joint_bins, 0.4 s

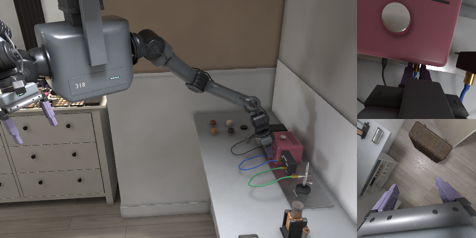R joints -5 119 33 139 -65 31 -36, 357 -277 539, 23 17 -96, 30 -95 -10, 94. L joints -13 47 21 61 -44 -39 86, 307 740 54, 16 30 -94, 88 -47 0, 20. Torso joints 684. Base. Camera 1224 -345 962, -76 46 -46, 53 85 -3

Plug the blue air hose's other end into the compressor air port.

128 128 128 128 128 128 128 255 114 127 129 144 127 127 141 54 128 128 128 128
